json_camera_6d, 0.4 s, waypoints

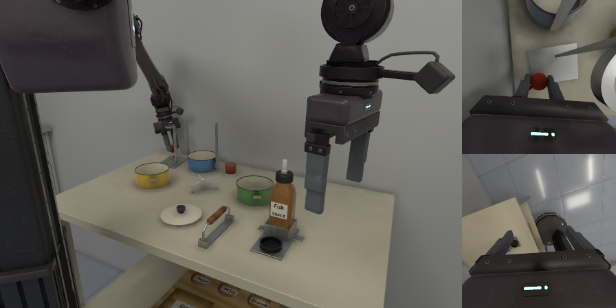R 138 41 413, 0 94 33, -66 24 -71, 110. L -252 -30 1375, 22 96 18, -55 28 -79, 34. Base. Camera 478, 0 -94 -33
{"right": {"position": [0.138, 0.041, 0.413], "rotation": [0.747, 0.218, -0.628, -0.665, 0.244, -0.706], "gripper": 0.110}, "left": {"position": [-0.252, -0.030, 1.375], "rotation": [0.805, -0.072, -0.589, -0.551, 0.278, -0.787], "gripper": 0.034}, "base": [0.000, 0.000, 0.000]}

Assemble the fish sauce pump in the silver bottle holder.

{"right": {"position": [0.137, 0.041, 0.413], "rotation": [0.747, 0.220, -0.627, -0.665, 0.246, -0.705], "gripper": 0.110}, "left": {"position": [-0.255, -0.184, 1.317], "rotation": [0.768, -0.046, -0.638, -0.604, 0.276, -0.748], "gripper": 0.016}, "base": [0.000, 0.000, 0.000]}
